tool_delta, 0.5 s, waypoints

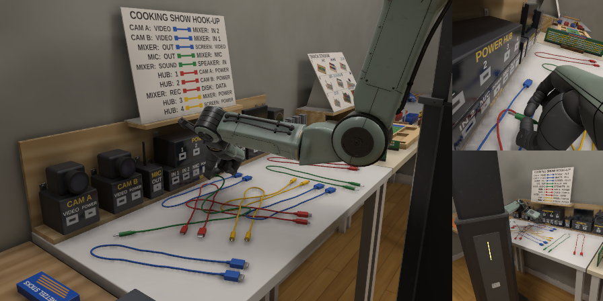R -34 375 1045, -28 91 30, 64 -6 77, 0, tips 23 43 129, 25 65 132, 8 54 75, -13 52 67. Base. Camera 426, 0 27 96, 100 1 0

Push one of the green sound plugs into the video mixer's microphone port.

R516504517499500500500t503525484i506476482m500499501r500500500 B500500500
